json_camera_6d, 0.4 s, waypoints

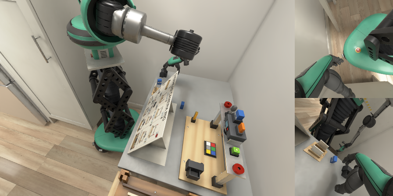R 177 -192 976, 4 58 81, -95 -23 21, 72, tips 15 3 125, 24 90 126, 7 90 125, -10 40 66, -22 39 59. L -288 -60 1399, -63 66 40, -75 -41 -52, 96, tips 15 12 123, 21 -106 124, 4 -106 125, -13 -107 122, -28 -104 102. Base. Camera 1484, 3 -70 -72
{"right": {"position": [0.177, -0.192, 0.976], "rotation": [-0.310, 0.782, -0.541, -0.950, -0.233, 0.208], "gripper": 0.072, "thumb": [0.015, 0.003, 0.125], "index": [0.024, 0.090, 0.126], "middle": [0.007, 0.090, 0.125], "ring": [-0.010, 0.040, 0.066], "little": [-0.022, 0.039, 0.059]}, "left": {"position": [-0.288, -0.060, 1.399], "rotation": [0.182, 0.630, -0.755, -0.751, -0.407, -0.521], "gripper": 0.096, "thumb": [0.015, 0.012, 0.123], "index": [0.021, -0.106, 0.124], "middle": [0.004, -0.106, 0.125], "ring": [-0.013, -0.107, 0.122], "little": [-0.028, -0.104, 0.102]}, "base": [0.000, 0.000, 0.000]}

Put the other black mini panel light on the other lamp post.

{"right": {"position": [0.148, -0.255, 1.079], "rotation": [-0.316, 0.804, -0.504, -0.947, -0.240, 0.212], "gripper": 0.072, "thumb": [0.015, 0.003, 0.125], "index": [0.024, 0.090, 0.125], "middle": [0.007, 0.090, 0.125], "ring": [-0.010, 0.040, 0.066], "little": [-0.021, 0.039, 0.059]}, "left": {"position": [-0.288, -0.060, 1.399], "rotation": [0.183, 0.629, -0.755, -0.751, -0.407, -0.520], "gripper": 0.096, "thumb": [0.015, 0.012, 0.123], "index": [0.021, -0.106, 0.124], "middle": [0.004, -0.106, 0.125], "ring": [-0.013, -0.107, 0.122], "little": [-0.028, -0.104, 0.102]}, "base": [0.000, 0.000, 0.000]}
